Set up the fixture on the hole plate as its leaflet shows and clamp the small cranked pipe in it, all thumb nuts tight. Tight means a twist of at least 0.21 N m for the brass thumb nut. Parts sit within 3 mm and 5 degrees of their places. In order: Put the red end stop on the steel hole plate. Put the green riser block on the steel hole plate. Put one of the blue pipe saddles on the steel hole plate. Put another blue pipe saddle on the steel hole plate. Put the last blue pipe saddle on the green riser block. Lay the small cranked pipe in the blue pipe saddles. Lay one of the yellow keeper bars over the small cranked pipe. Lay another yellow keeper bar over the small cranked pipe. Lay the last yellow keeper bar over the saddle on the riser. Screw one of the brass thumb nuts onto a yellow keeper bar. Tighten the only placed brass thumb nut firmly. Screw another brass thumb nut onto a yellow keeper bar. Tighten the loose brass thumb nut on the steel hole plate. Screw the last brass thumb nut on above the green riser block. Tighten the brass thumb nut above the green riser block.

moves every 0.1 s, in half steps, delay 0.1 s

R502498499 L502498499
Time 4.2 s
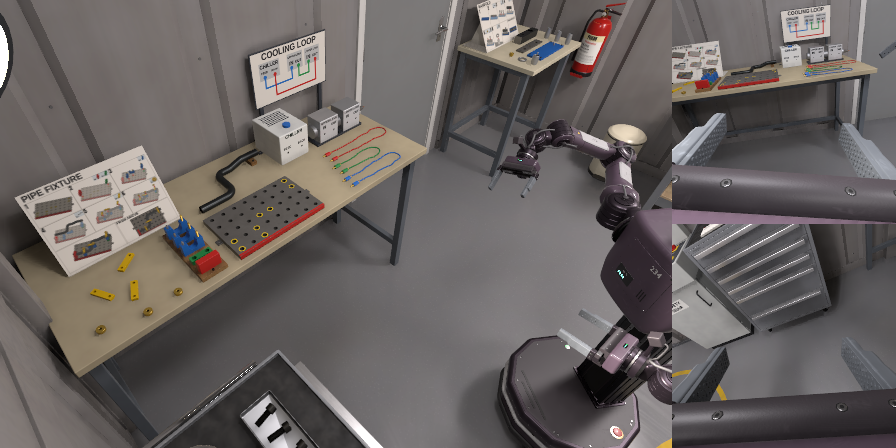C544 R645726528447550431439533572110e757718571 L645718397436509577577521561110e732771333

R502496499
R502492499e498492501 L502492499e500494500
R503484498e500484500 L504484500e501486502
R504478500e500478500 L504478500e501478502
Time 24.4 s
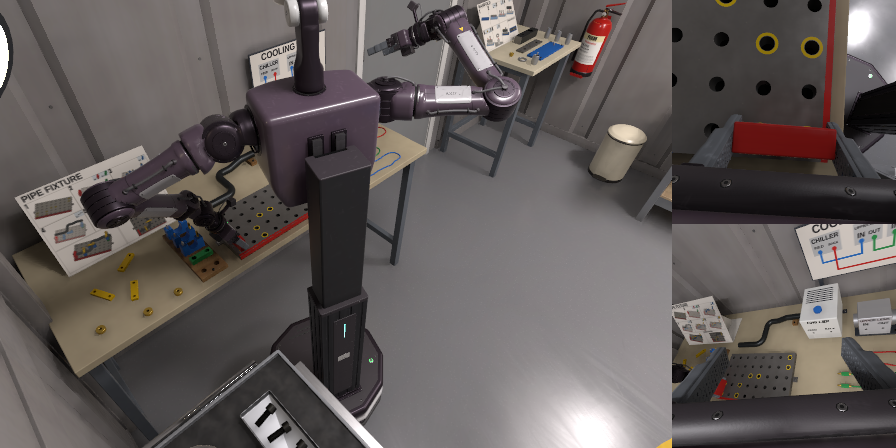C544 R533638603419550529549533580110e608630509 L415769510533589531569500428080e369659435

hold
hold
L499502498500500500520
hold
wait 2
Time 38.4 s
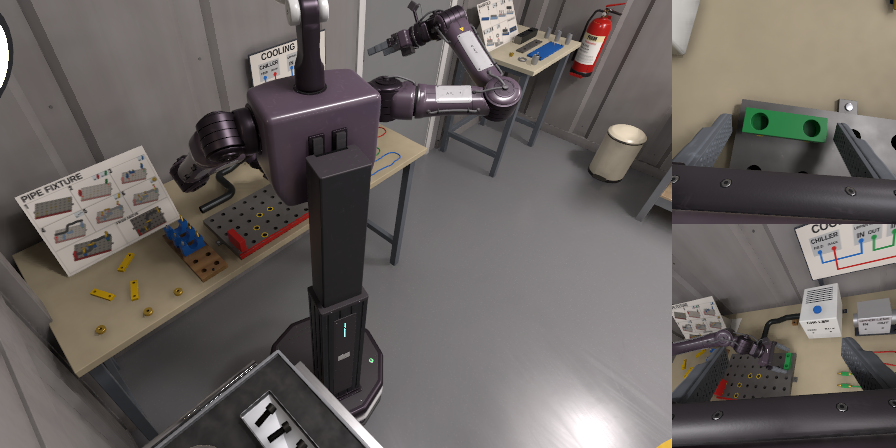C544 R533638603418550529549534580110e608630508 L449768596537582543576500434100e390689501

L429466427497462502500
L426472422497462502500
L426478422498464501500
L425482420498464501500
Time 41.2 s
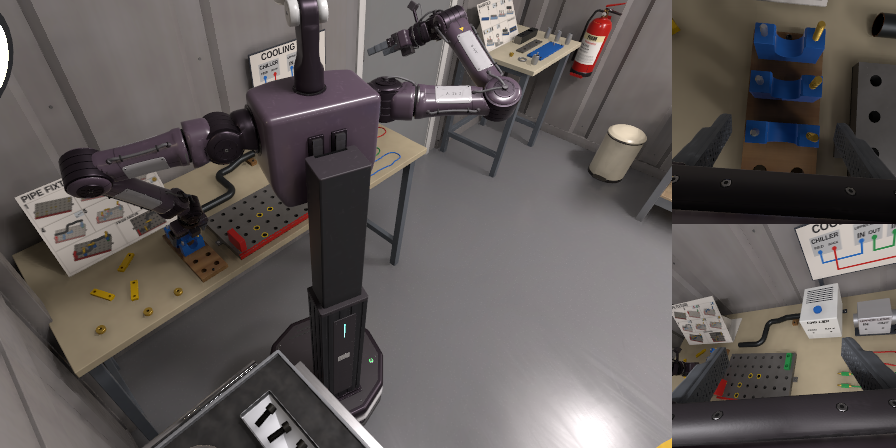C544 R533638602419550529549533580110e608630509 L372762506469589532572500569100e363645438

L501532497
L501522497
L502516499
L502508499
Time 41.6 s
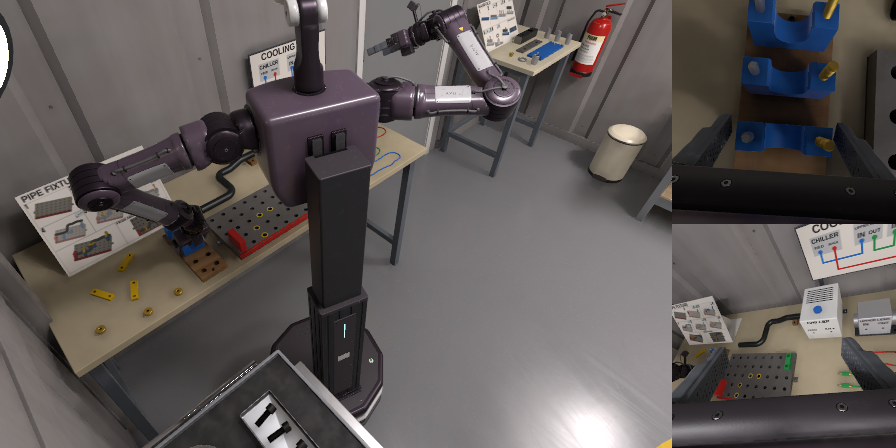C544 R533638603419550529549533580110e608630509 L373770506469589532572500569100e364650438

hold
L499500498
L499500498500498500471
hold
hold
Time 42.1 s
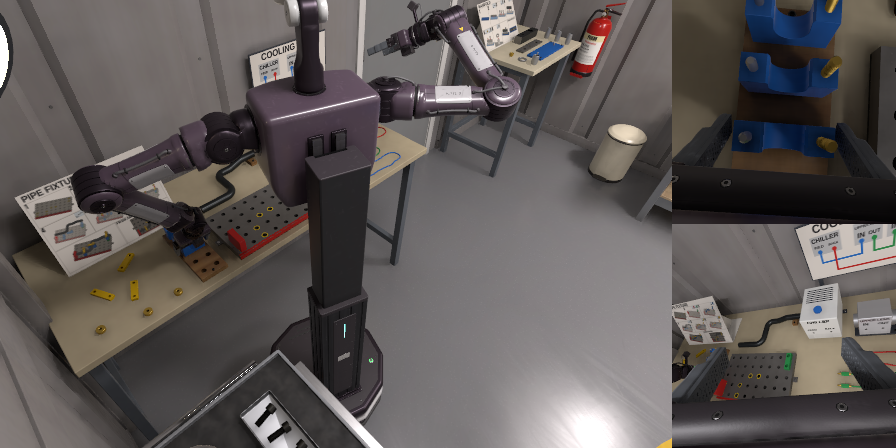C544 R533638603419550529549533580110e608630509 L372771506468589532572500570100e364651439

hold
hold
hold
hold
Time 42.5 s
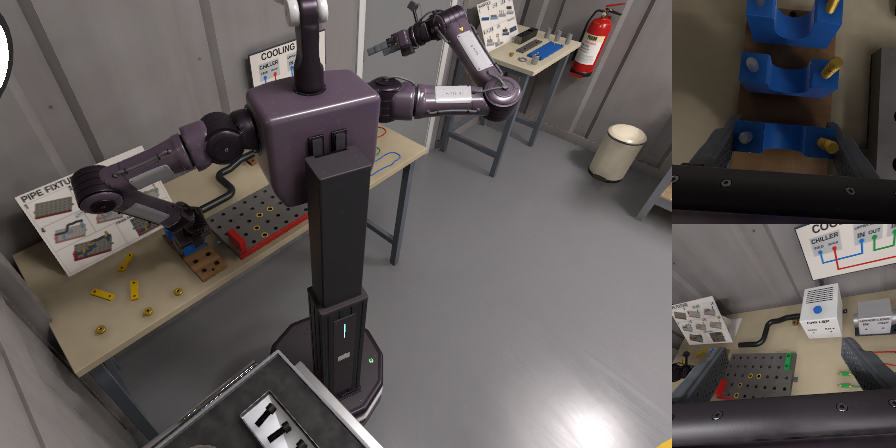C544 R533638603418550529549533580110e608630509 L372771506468589532572500570080e364651439

hold
L501478497
L504456502
L519446526
L535446551
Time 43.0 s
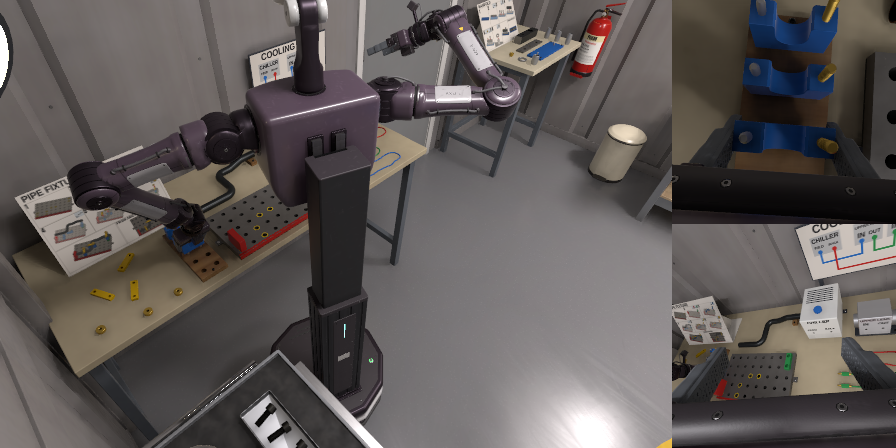C544 R533638602419550529549533580110e608630509 L373765507468589532572500570080e363646439

L548456567
L556472573
L562484574
L566488574
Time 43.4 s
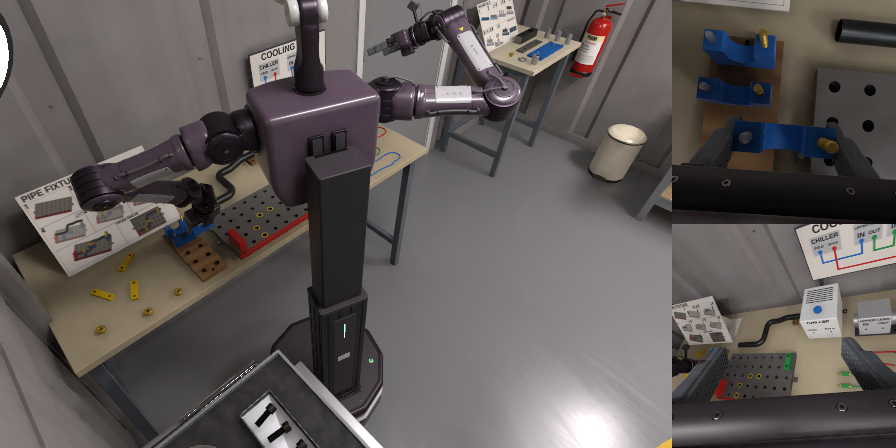C544 R533638603419550529549533580110e608630509 L383757520468589532572501570080e364653441

L568492568
L571496563502500499500
L575500561
L579504556
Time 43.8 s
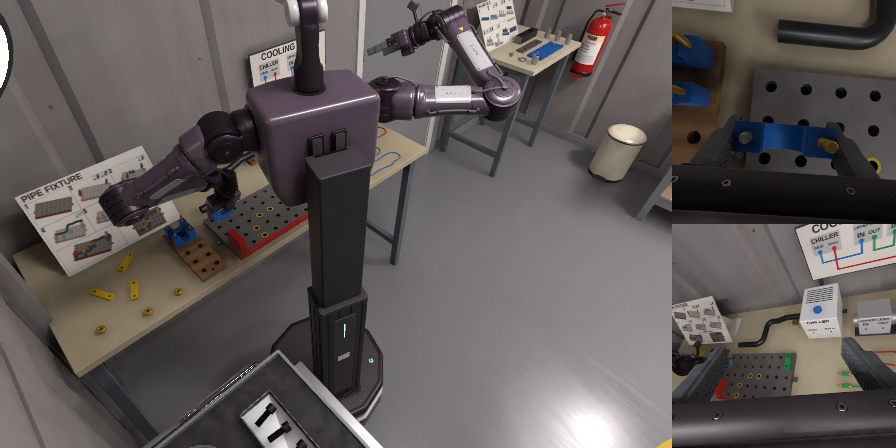C544 R533638603419550529549533580110e608630509 L400756537469589532572500570080e372679453

L581506553
L584510546
L585516540
L579522535
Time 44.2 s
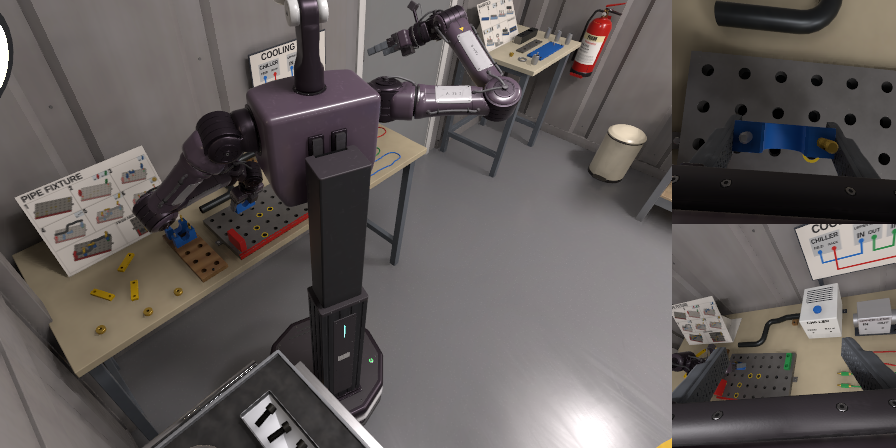C544 R533638603419550529549533580110e608630509 L418758549468589532572500570080e382692467

L559524522
L535524511
L515514502
hold
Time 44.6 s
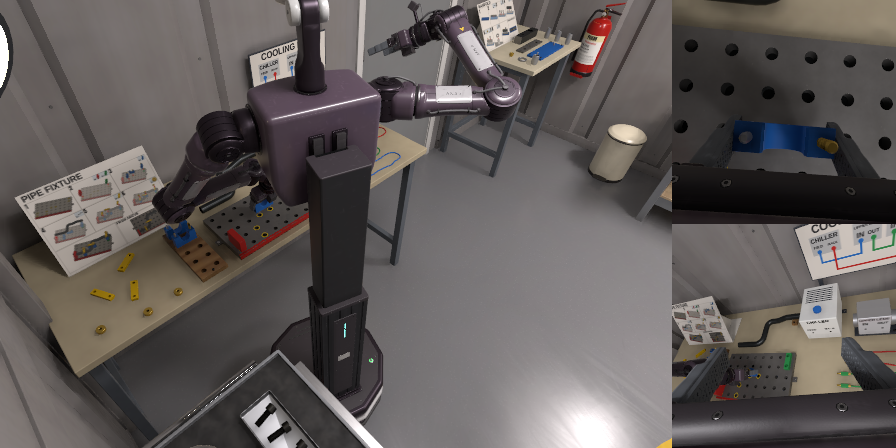C544 R533638603418550529549534580110e608630509 L430764554468589532572500570080e386694476

hold
hold
hold
hold
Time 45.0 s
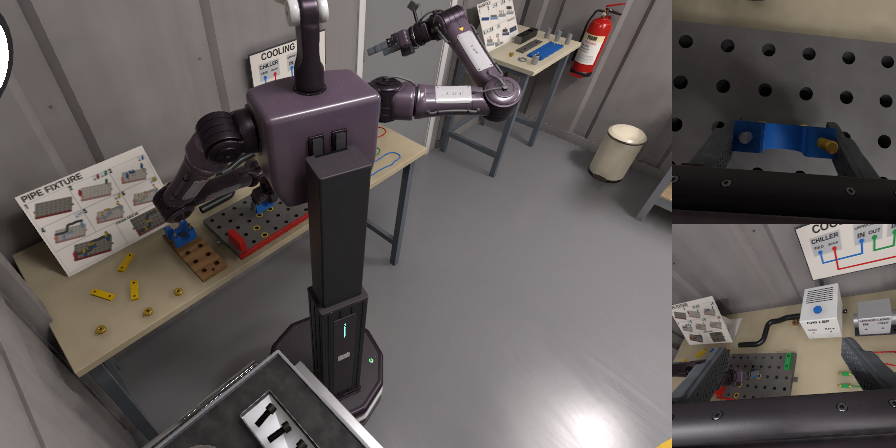C544 R533638602418550529549533580110e608630509 L430764554469589533572500570080e386694476

L499502498
L499508498
L499510498
L499512498
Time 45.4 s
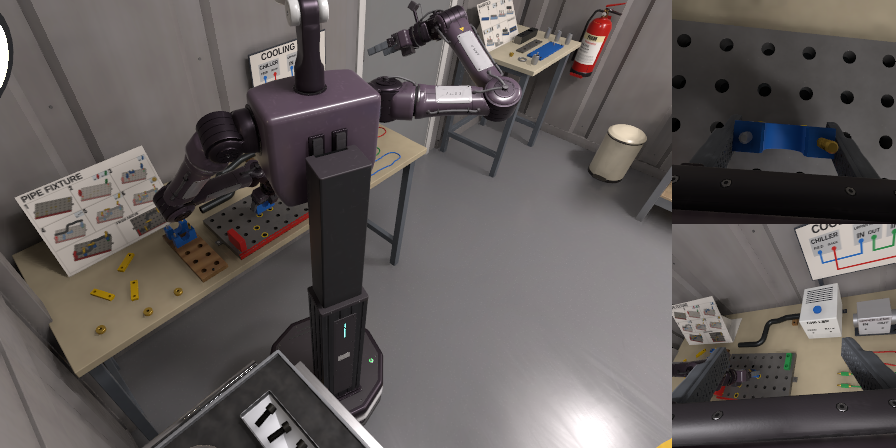C544 R533638603418550529549534580110e608630509 L430766554468589532572500570080e385694477

L501514497500498500500
L501516497
L499512498
L501508497
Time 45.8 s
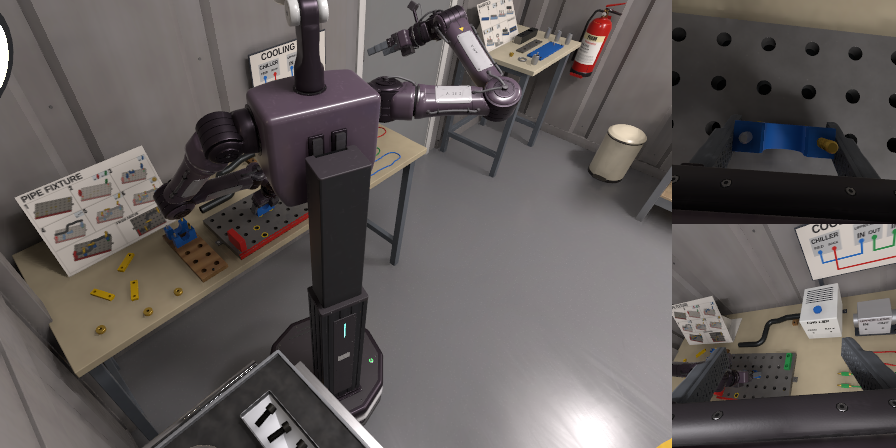C544 R533638603418550529549533580110e608630509 L430769554468589532571500570080e385693479

hold
hold
hold
L501502497502500499520
hold
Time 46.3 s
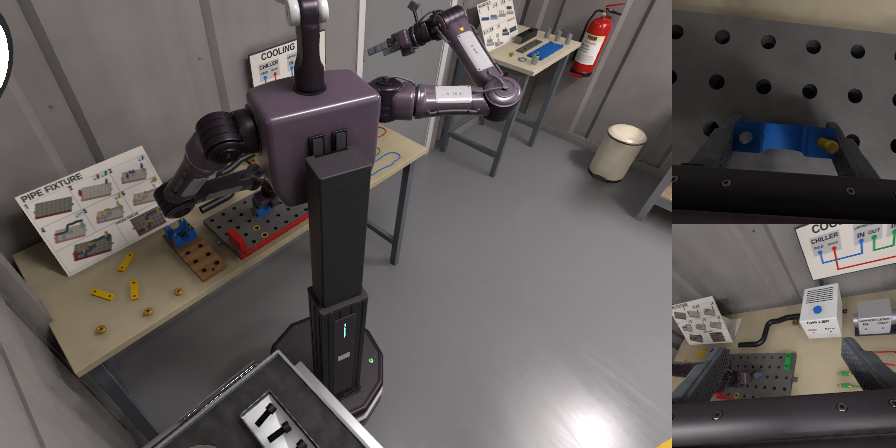C544 R533638603418550529549533580110e608630509 L430770554468589532571500570080e385693479

hold
hold
hold
L497498499500500500500
